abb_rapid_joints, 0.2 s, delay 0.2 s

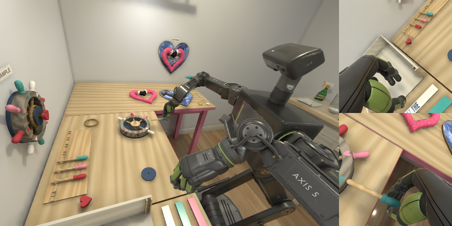R joints 76 72 -83 127 60 -96 134, 398 -327 63, 11 29 -95, 24 -94 -25, 13, tips 15 32 124, 24 59 126, 7 61 125, -10 42 56, -22 42 51. L joints 110 70 -86 132 78 -85 62, 403 248 232, 0 0 -100, -100 0 0, 28, tips 15 -25 124, 23 -69 125, 6 -68 125, -10 -40 66, -21 -39 60. Torso joints 376. Base. Camera 536 494 609, -16 -84 -52, -98 9 15
T_ROB_R: MoveAbsJ [76.4,72.2,-83.2,127.2,60.5,-96.0,134.5], vmax, fine, tool0;
T_ROB_R: g_MoveTo 13.1;
T_ROB_R: Set_thumb [14.8,32.0,124.2];
T_ROB_R: Set_index [24.2,59.2,125.9];
T_ROB_R: Set_middle [6.6,60.9,124.7];
T_ROB_R: Set_ring [-10.3,41.8,56.1];
T_ROB_R: Set_little [-21.8,41.6,51.0];
T_ROB_L: MoveAbsJ [110.2,70.5,-86.0,132.1,77.8,-84.9,62.1], vmax, fine, tool0;
T_ROB_L: g_MoveTo 28.2;
T_ROB_L: Set_thumb [15.1,-25.3,124.3];
T_ROB_L: Set_index [23.5,-68.6,125.2];
T_ROB_L: Set_middle [5.8,-68.4,124.7];
T_ROB_L: Set_ring [-9.8,-40.1,65.8];
T_ROB_L: Set_little [-21.4,-38.7,59.9];
Set_torso [375.5];
Set_base [0.0,0.0,0.0];

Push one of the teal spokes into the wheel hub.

T_ROB_R: MoveAbsJ [75.6,72.7,-83.5,127.9,60.0,-94.8,134.1], vmax, fine, tool0;
T_ROB_R: g_MoveTo 0.0;
T_ROB_R: Set_thumb [16.9,50.1,118.6];
T_ROB_R: Set_index [22.0,48.1,122.1];
T_ROB_R: Set_middle [6.1,53.8,121.9];
T_ROB_R: Set_ring [-10.6,42.1,56.0];
T_ROB_R: Set_little [-21.4,41.6,50.8];
T_ROB_L: MoveAbsJ [110.2,70.5,-86.0,132.2,77.7,-84.9,62.1], vmax, fine, tool0;
T_ROB_L: g_MoveTo 28.4;
T_ROB_L: Set_thumb [14.7,-25.7,124.4];
T_ROB_L: Set_index [23.8,-68.9,125.3];
T_ROB_L: Set_ring [-9.9,-40.0,65.7];
T_ROB_L: Set_little [-21.1,-38.7,60.1];
Set_base [0.2,-0.1,0.0];
